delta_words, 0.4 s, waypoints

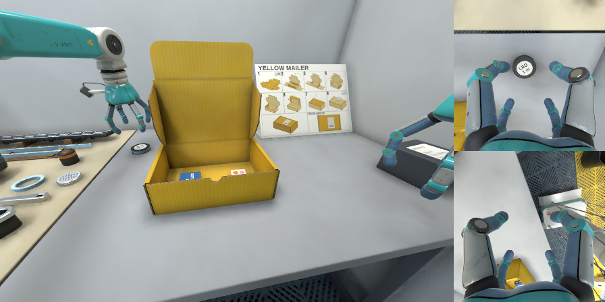R 295 135 174, 0 100 0, -84 0 -54, 88, tips 0 -51 123, 51 0 123, 0 51 123, -50 0 123. L -301 170 487, 0 99 12, -82 -7 57, 84, tips 0 49 123, 48 0 124, 0 -49 123, -48 0 123. Base. Head 0 29. Camera 1084, 0 48 88, 100 0 0

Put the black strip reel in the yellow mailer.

R right 10 near 7 cw 1 open 1t500500500i501500500m500501500r500500500 L left 24 up 1 near 13 ccw 2 open 1t500500500i500500500m500500500r500500500 B500503467 E499500
